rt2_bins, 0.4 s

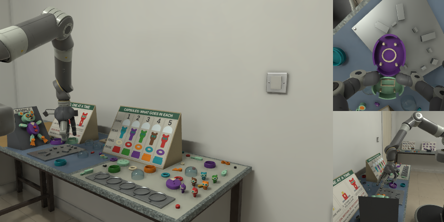R 524 385 83, 0 0 -100, 55 84 0, 29, tips 0 -28 158, 30 111 167, 0 24 160, -30 111 167. Base. Camera -84 -938 441, 71 69 -15, 70 -71 1

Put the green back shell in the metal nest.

0 130 164 125 127 127 218 232 128 128 128 128 128 128 128 128 128 128 128 128 128 128 128
